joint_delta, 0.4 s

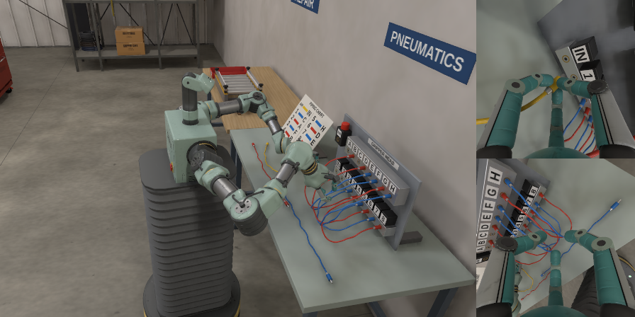R joints 145 85 -118 123 -124 95 10, 451 -433 327, 61 0 -79, -79 0 -61, 32, tips 0 -24 146, 21 12 147, -20 12 147. L joints 97 11 -120 96 54 -79 -46, 665 17 136, 82 -2 -57, 57 1 82, 9, tips 0 10 142, 13 -5 144, -13 -4 144. Torso joints 401. Base. Camera -202 -1344 1112, 27 81 -52, 96 -29 4

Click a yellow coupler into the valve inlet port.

R501500500501500501501499t500500501i500500500m500500500 L439416487248521632370491t499500500i483503491m518502490 B500500500
